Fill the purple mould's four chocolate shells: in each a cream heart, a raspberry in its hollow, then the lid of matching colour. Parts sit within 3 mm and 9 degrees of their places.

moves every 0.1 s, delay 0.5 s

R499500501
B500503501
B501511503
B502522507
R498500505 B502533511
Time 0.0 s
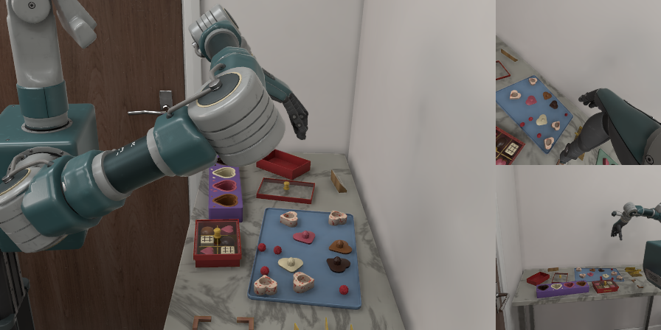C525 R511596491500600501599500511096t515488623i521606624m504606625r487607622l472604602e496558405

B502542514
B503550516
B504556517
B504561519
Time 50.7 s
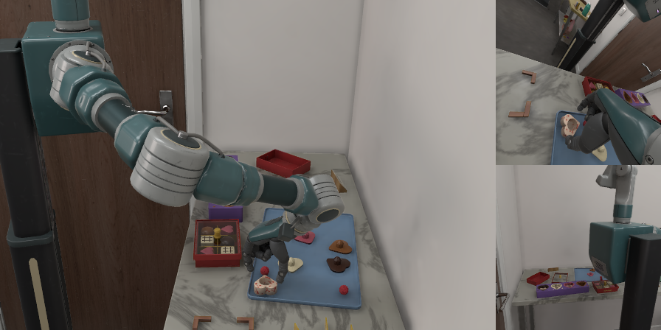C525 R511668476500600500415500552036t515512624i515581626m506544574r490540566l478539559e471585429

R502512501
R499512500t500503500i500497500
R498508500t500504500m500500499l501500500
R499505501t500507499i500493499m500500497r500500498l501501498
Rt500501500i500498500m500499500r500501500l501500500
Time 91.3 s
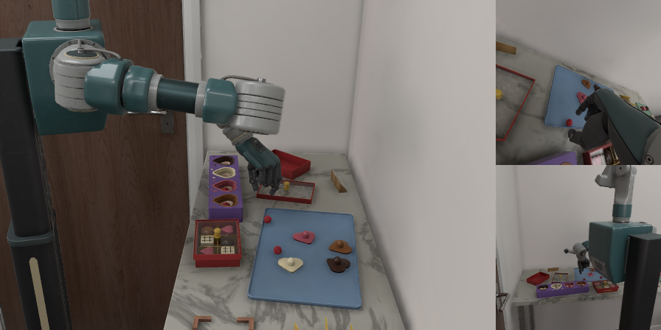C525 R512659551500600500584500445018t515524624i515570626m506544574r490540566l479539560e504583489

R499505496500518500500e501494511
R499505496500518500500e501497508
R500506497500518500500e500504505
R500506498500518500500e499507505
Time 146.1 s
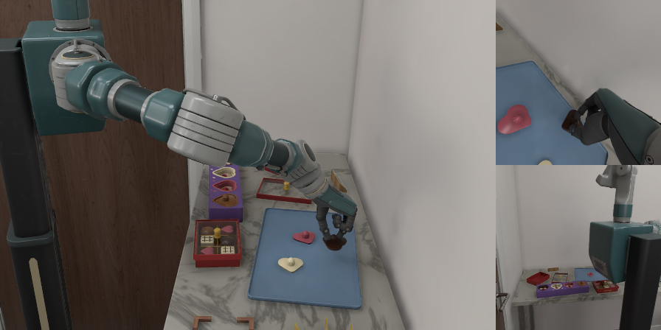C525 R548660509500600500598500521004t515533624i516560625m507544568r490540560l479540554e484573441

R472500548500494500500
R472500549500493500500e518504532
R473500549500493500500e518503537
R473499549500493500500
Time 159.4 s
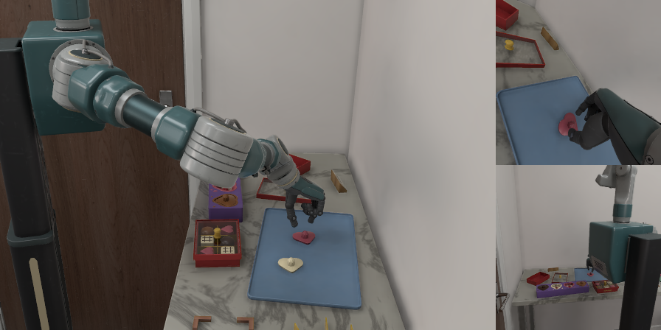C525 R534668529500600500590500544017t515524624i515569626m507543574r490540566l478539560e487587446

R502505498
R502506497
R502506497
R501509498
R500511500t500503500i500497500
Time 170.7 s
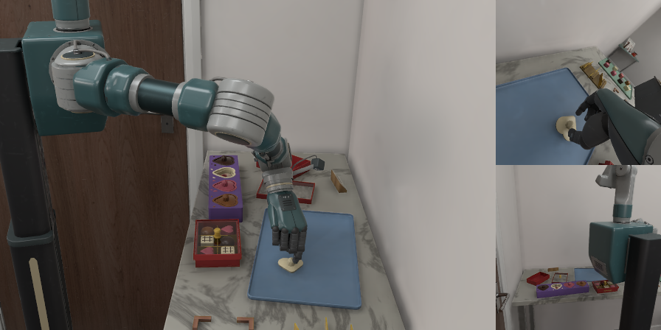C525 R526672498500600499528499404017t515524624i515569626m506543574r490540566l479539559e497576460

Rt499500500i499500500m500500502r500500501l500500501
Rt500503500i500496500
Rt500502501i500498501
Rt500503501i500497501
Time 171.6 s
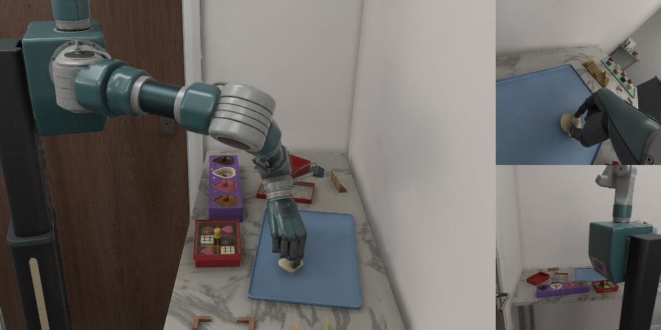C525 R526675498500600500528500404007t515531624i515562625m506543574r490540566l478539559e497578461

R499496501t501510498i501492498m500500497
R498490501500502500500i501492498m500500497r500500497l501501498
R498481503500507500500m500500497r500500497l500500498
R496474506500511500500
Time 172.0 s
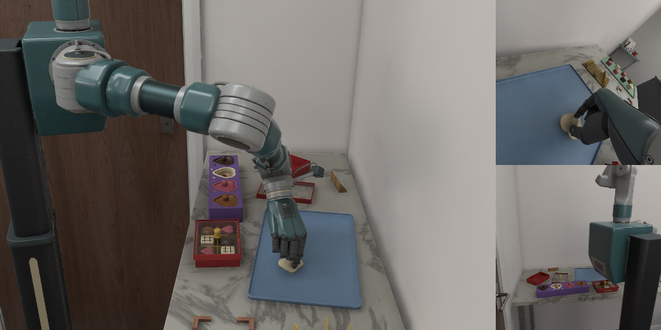C525 R526675498500600500528500404005t515532625i516560626m506543574r490540566l478539559e497578461

R493470515500514500500i501491497m500500497r500501498l500500498
R489469526500516500500
R485477538500517500500
R482486545500517500500m500501498r499501498l500501499
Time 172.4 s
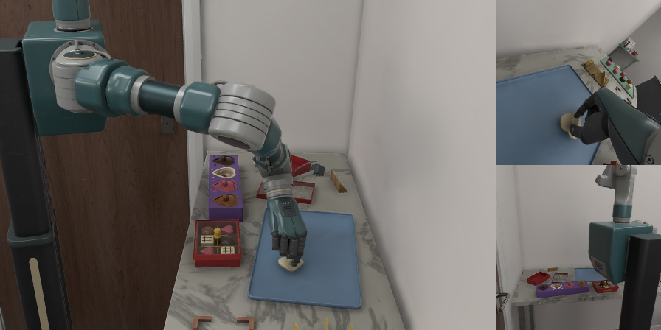C525 R526673498500600500525500403004t515533625i516560626m507543570r490540562l479540556e497576460

R481494548500517500500
R480498548500517500500e512506541
R480500549500517500500
R480500549500517500500e508500544
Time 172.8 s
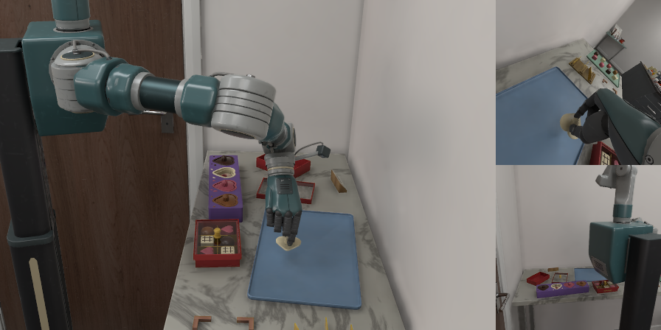C525 R523660506500600500504500400004t515533625i515560626m507544567r491541560l479540554e500573466

R480500548501517500500
R481499548501516500500
R481500548500516500500
R480500548500517500500
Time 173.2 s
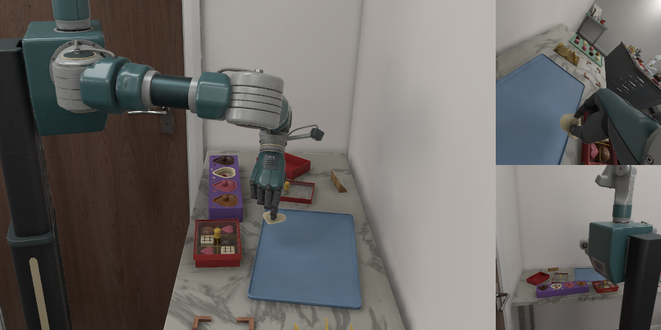C525 R515658526500600500478500402004t515533625i515560626m507545565r490542558l478541553e504576483

R480500548501517500500
R480500548501517500500
R480500548501517500500
R480500548500517500500
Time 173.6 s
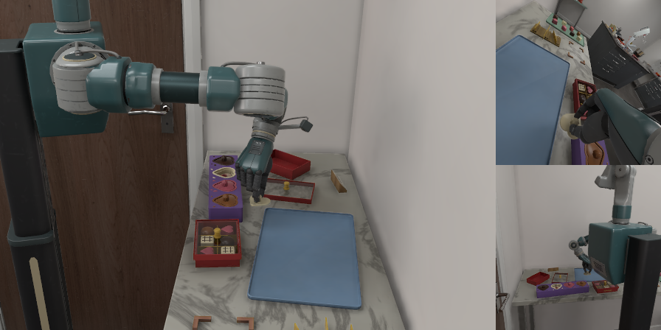C525 R506658546500600500454500411004t515533625i515560626m507545565r490542558l478541553e505578500

R481500547500516500500
R481500547501516500500e487519531
R482501544501517500500e485526526
R484504538500517500500e485523523
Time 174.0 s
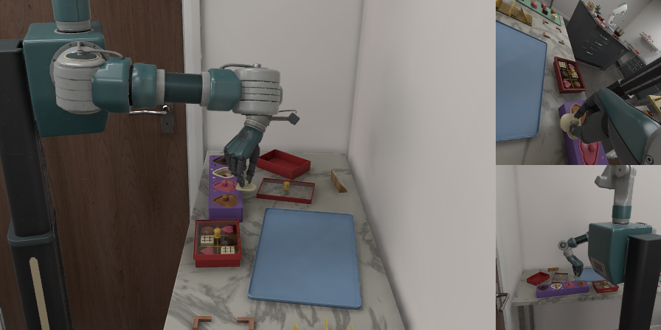C525 R497658567500600500433500426004t515533625i515560626m507545565r490542558l478541553e503583515

R487506529500516499500
R491507521500515499500
R495506511501511500500
R497505504501507500500
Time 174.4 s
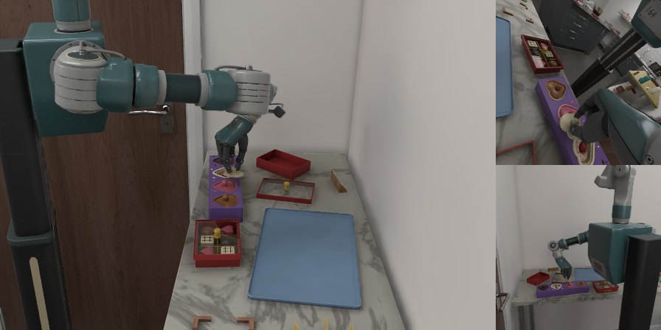C525 R489658587500600500417499445004t515533625i515560626m507545565r490542558l478541553e497591529

hold
R499501500
hold
hold
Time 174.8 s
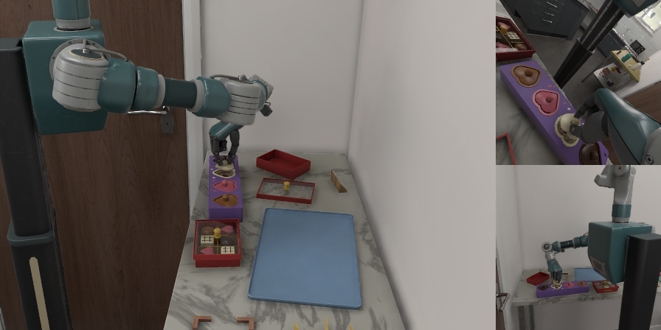C525 R484661599500600499406499466004t515533625i515560626m507545565r490542558l478541553e493595534

hold
hold
hold
R499499499
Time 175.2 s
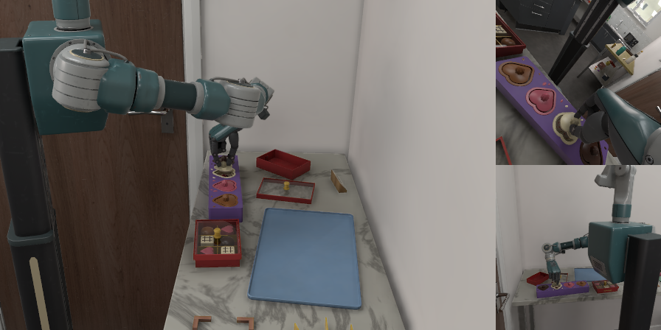C525 R484662599500600500405500469004t515533625i515560626m507545565r490542558l478541553e494596534

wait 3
R500502499
R501505498500499500500
R500507498
R499507499
R498505500
R499503500t500507498i501494498
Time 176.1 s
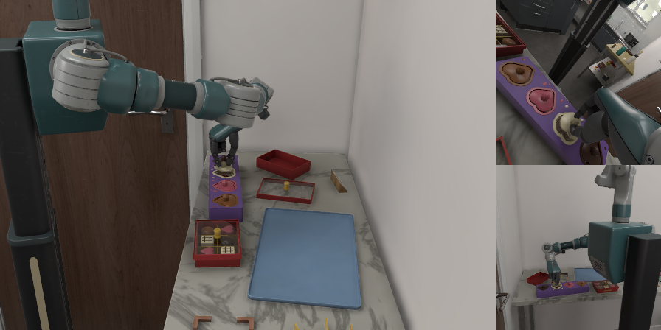C525 R484662599500600500405500469004t515533625i515560626m507545565r490542558l478541553e494596533

R499502500t500502499i500498499
Rt500499500i500501500
R499501500t500499500i500501500
Rt500498500i500502500
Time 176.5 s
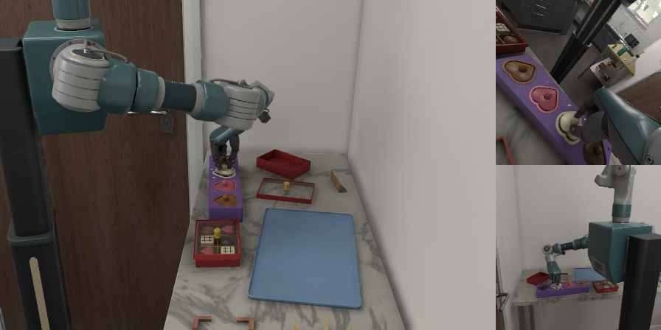C525 R484665599500600500405500468004t515533625i515560626m507545565r490542558l478541553e493597534

Rt500498500i499502500
Rt500495500i499505500m500500501r500500501l500500501
Rt500495500i499506500m500501503r500500503l501498503
Ri500504499m500499507r500500504
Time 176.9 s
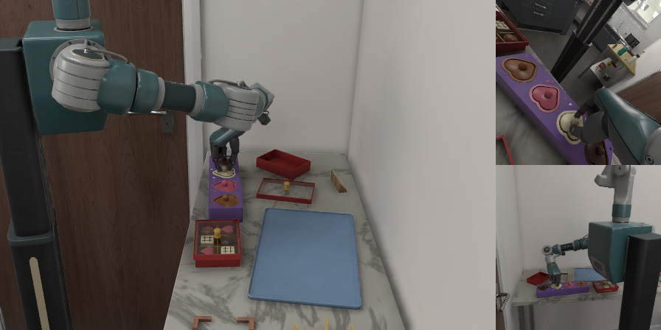C525 R484665599500600500405500468006t515532625i515561626m507545565r490542558l478541553e493598534

Rr500500504l500500502
Rr500501503l500500502
R499499499t500500499m499500502r500500502
R499495499m499500502r500500502l501499503
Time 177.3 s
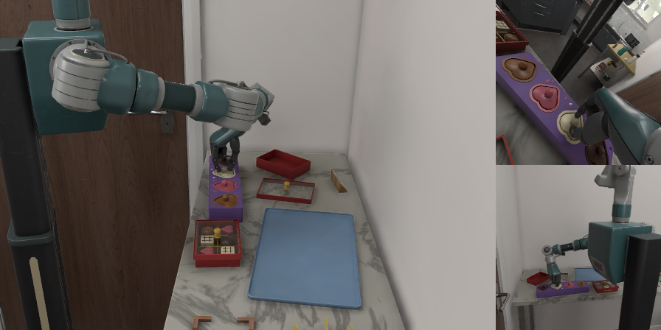C525 R484666599500600500405500468011t515528625i515565626m507545566r490541559l478541554e493598534

R498490500t500498499i500503500l500500502
R498482501t500492500i500508500m500500501
R498474503t500487500i500513500r500499501l500500501
R497465507t500488500i500511500
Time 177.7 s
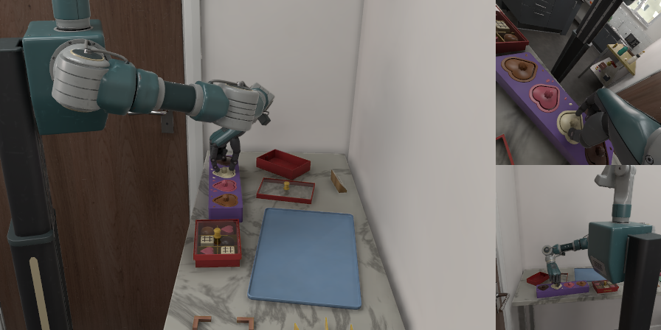C525 R484666599500600500405500468015t515526625i515568625m507544572r490542563l478540557e493598534

R495461511t500492500r500499501
R494460515
R493463517
R494471516
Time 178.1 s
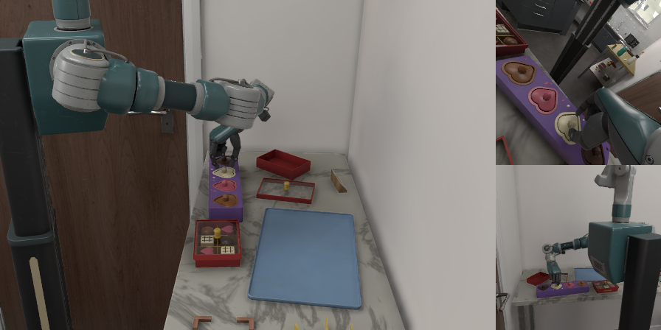C525 R484660599500600500405500468021t515522624i515573625m506544574r490541565l478539559e494594533

R495480513
R496488509
R497494505
R498497501
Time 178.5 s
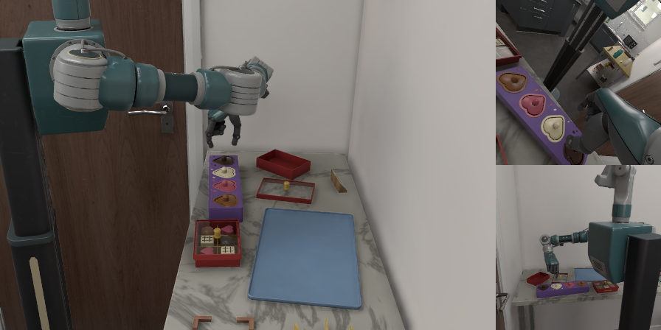C525 R482644604500600500405500468036t515512624i515581625m506544574r490540566l478539560e494586538

hold
hold
hold
hold
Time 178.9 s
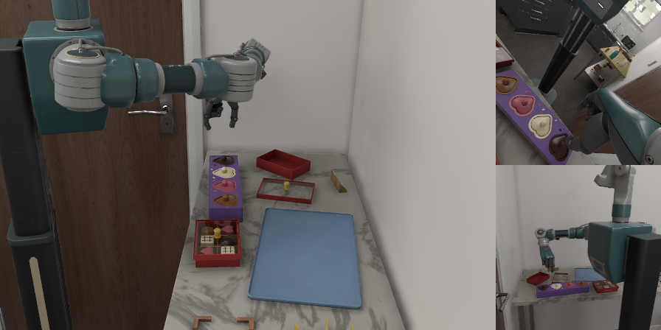C525 R481636609500600500405500468036t515511624i515581625m506544574r490540566l478539560e492582542

hold
hold
hold
hold
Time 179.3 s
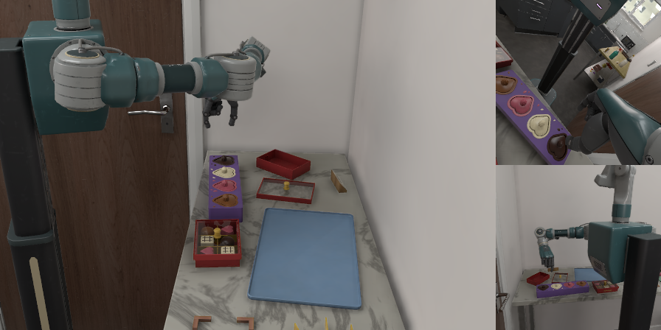C525 R481636609500600500405500468036t515511624i515581625m506544574r490540566l478539560e492582542

hold
hold
hold
hold
